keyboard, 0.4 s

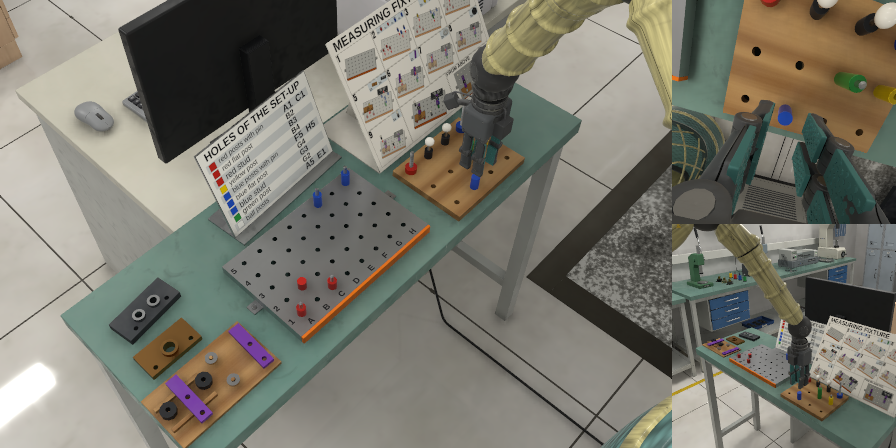R 252 1107 1014, 0 100 0, 70 0 72, 30. Camera 1212, -2 79 61, 100 3 0

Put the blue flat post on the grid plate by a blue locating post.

> d1 f33
